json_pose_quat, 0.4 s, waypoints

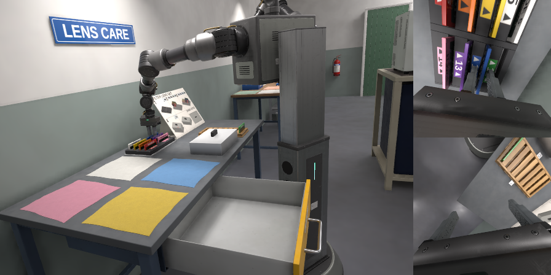R 463 -172 1125, 0 -1 -100, 1 100 -1, 110. L 580 450 887, 0 0 -100, 82 58 0, 22. Base. Camera -895 945 1288, 83 -48 -28, -52 -85 -10
{"right": {"position": [0.463, -0.172, 1.125], "rotation": [0.000, -0.004, -1.000, 0.003], "gripper": 0.110}, "left": {"position": [0.580, 0.450, 0.887], "rotation": [0.001, -0.461, -0.888, 0.002], "gripper": 0.022}, "base": [0.000, 0.000, 0.000]}

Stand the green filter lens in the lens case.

{"left": {"position": [0.580, 0.449, 0.921]}}
